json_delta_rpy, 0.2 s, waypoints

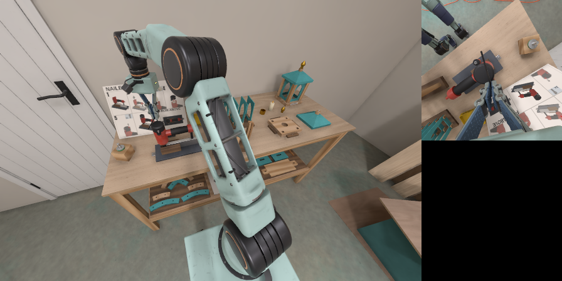R 586 201 227, 0 0 -100, 36 93 0, 3. Base. Camera -3 111 617, 66 -20 -72, -30 -96 0

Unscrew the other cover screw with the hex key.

{"arm": {"position": {"x": -0.6, "y": -1.9, "z": -1.0}, "rotation": {"roll": 0.1, "pitch": 0.0, "yaw": 26.9}, "grip": 0.00}, "base": {"forward": 0.0, "left": 0.1, "turn_left": 0.0}}
